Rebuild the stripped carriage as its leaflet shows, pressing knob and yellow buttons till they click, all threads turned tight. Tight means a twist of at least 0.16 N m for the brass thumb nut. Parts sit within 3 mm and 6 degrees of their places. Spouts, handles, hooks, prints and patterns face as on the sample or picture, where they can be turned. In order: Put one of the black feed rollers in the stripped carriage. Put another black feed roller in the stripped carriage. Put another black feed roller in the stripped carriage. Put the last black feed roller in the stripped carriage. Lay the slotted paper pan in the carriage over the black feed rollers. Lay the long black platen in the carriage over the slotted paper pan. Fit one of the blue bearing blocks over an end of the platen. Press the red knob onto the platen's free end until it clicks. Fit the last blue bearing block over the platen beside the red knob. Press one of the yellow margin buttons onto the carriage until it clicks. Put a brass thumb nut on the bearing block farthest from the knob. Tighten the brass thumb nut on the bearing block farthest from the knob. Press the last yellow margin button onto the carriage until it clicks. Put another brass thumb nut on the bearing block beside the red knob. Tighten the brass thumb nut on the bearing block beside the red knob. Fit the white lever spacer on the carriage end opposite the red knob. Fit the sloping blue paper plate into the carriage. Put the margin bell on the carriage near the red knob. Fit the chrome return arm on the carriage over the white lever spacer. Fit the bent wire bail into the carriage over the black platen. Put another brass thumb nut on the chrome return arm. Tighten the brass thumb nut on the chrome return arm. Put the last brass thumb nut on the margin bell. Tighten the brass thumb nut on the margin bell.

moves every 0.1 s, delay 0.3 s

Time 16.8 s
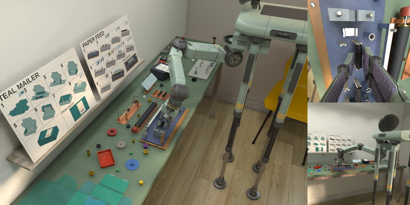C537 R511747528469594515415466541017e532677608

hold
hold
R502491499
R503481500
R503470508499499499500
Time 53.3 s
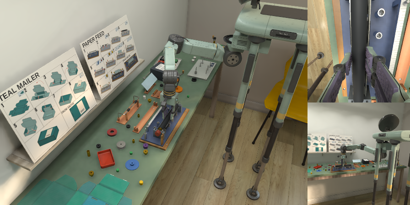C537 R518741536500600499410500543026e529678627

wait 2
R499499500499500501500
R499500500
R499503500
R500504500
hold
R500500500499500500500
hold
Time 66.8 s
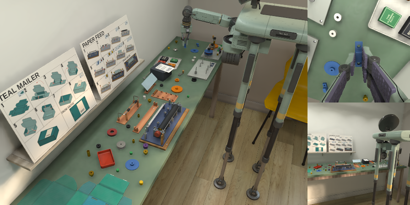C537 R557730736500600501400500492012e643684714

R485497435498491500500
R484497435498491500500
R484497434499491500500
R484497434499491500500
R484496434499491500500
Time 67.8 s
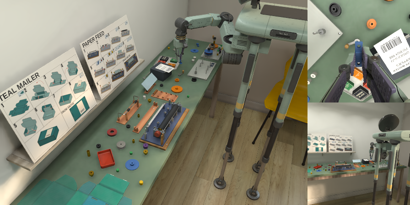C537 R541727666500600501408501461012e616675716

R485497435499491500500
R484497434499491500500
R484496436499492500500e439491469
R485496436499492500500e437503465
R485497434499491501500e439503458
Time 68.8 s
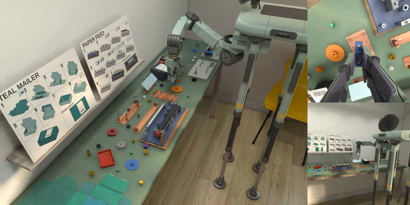C537 R525723596501600501426501433012e552665682

R485497436499492501500
R484497435499491501500
R484497435499491501500
R484497435499491501500
R484498435499491501500
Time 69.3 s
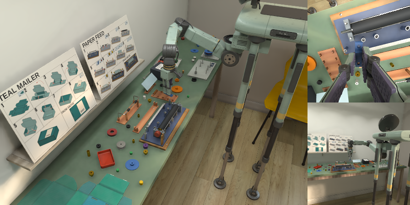C537 R517721561501600501438501422012e536665649

R484500436499492501500
R484505437499492501500
R485510441499492501500
R487518452499493501500
R490525465499495501500
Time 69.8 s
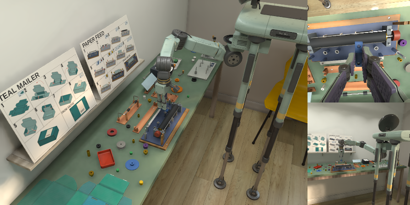C537 R510721526501600501451501413012e533669613

R494524482
R496518494500499501500
R498510499
hold
hold
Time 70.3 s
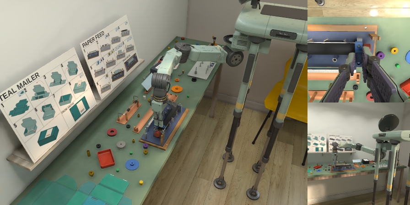C537 R506731510500600500458500409012e536677595

R499500501
hold
hold
hold
R499501500
R499502500
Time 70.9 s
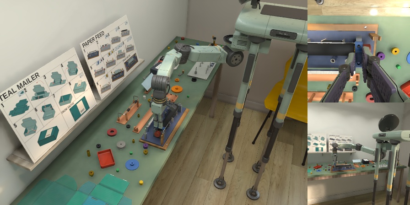C537 R506732510500600500458500409012e536678595

R500504500
R500506500
R500506500
R500506500
R500506500
R500506500
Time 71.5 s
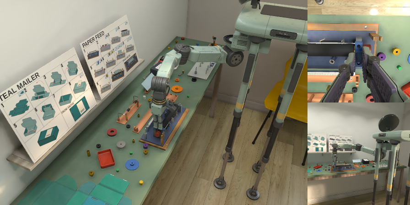C537 R505734510500600500458500409012e536679595

R500505500
R500505500500500500510
R500503500500500500507
hold
hold
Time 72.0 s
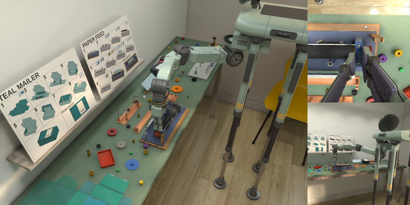C537 R505738510500600500458500409013e535680595

hold
hold
R500490501
R501481505500502500519
R504475521501508501500
R507476539502514501500
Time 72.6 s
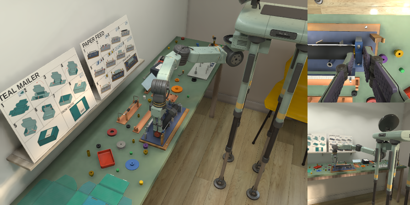C537 R505736510500600500458500409020e535680595

R509483554503519502500
R511492562504522502500
R512497567505524502500
R512500567505524502500
R512502568504524503500e504495559
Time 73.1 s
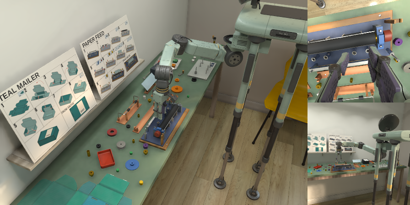C537 R509726532497600504435501424039e532669617

R513502566504523503500e507498557
R512502566504523503500
R512502567504524504500e516497555
R512502567504524504500e517505555
R512502567503524504500e523501554
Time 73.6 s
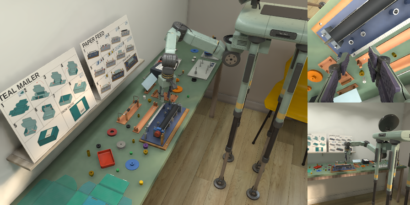C537 R516727568494599513409500458039e536664649

R512502566503524505500e530494551
R512502566504523506500
R512502568503524506500
R512502565503523506500
R512502565503523507500
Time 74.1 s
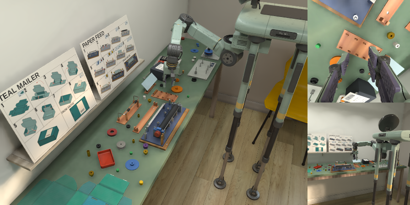C537 R522728604491597521400491501039e551663678

R512501565503522507500
R512501567503523508500
R512502566502523508500
R512502566502523509500
R512502567502522509500e560508523
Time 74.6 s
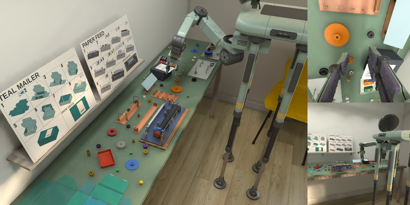C537 R528728639489595529412477541039e578660700

R512502565502521509500
R512502564502521510500
R512501565502522510500
R512501566502522510500
R512502567502522511500
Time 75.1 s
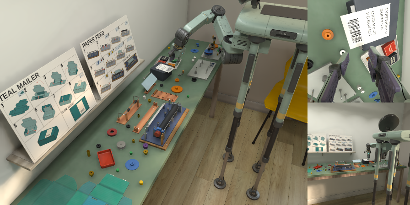C537 R535730675486592537441462572039e611664712

R512502567502521512500
R511501565501520512500
R511502565501520512500
R512502566501521513500
R512502567501521513500e526522498
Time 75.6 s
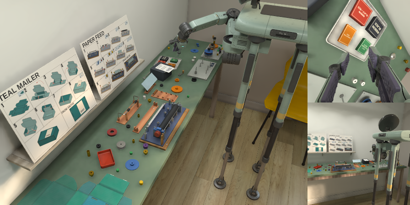C537 R541730711484588544482453587039e637671713

R511502567501520514500
R511502566501519514500
R511501565501519514500
R511502565501519514500
R511503566501519514500
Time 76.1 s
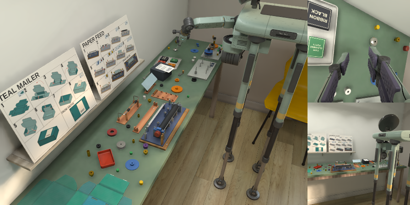C537 R548732747481584551528454585039e650682711

R510502565500519515500
R510502565500518516500
R510502565500518516500
R510504566500518516500
R509505565501517516500
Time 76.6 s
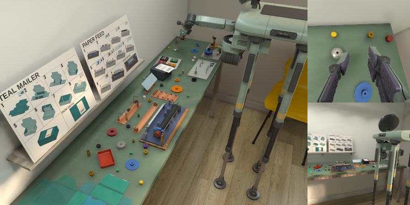C537 R554732782479579558566468568039e651692712

R510510565500517516500
R509516561500516516500
R506523549501513513500
R504527535501510509500
R500525518501505505500
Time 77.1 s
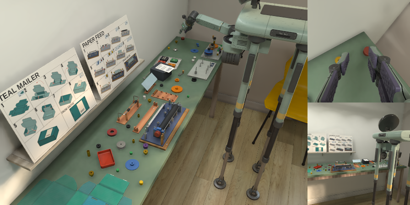C537 R561737817476573564590492543039e640702716

R498519506
R497510500
hold
hold
hold
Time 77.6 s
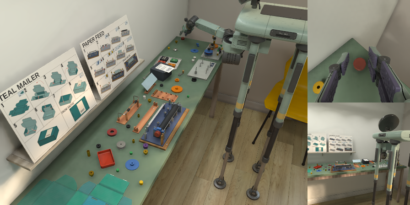C537 R562748827476571567594500534039e635709716

hold
R501507501
R503513501
R503516501
R502513501
R501509500
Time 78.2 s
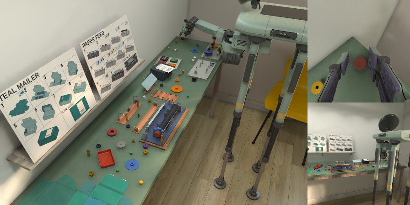C537 R563751827476571567594500534039e635710716

hold
hold
R500499500500500500461
hold
hold
hold
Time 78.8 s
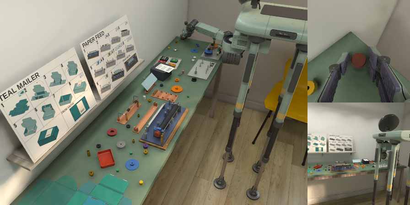C537 R563755827476571567594500534039e635712716

hold
hold
hold
hold
hold
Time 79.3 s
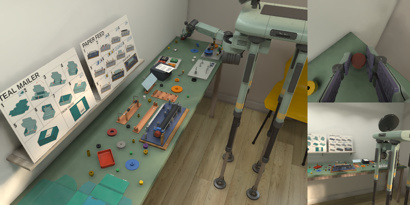C537 R563754827476571567594500534030e635712716

hold
R500492500
R499481497499500500500
R499468489497501501500
R498460478495502501500
